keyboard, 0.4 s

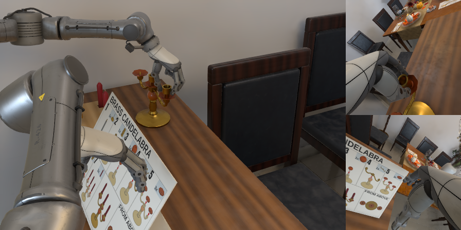R -116 517 573, 1 100 0, 97 -1 25, 104, tips 9 -10 133, 25 112 135, 7 113 135, -11 113 131. L -6 631 1175, -1 100 0, -96 -2 28, 29, tips 15 -29 134, 26 -74 136, 7 -73 135, -11 -46 60. Base. Camera 806, 1 53 85, 100 -2 0

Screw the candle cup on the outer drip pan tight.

L> q44 z4 thumb 0 2 1 index 0 -2 0 middle 0 -3 0 ring 0 1 6
